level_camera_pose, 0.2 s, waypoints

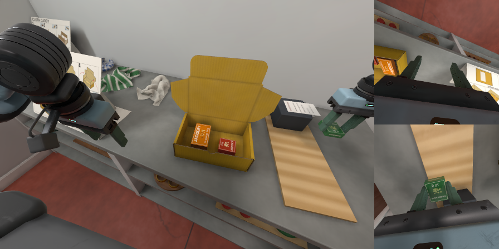R 450 317 302, -1 100 0, -97 -1 24, 43. L -199 279 232, 4 98 17, -96 0 26, 70. Base. Camera 1222, 0 71 71, 100 0 0
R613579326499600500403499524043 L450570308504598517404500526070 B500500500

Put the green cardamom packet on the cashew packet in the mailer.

R606579324499600501403499524033
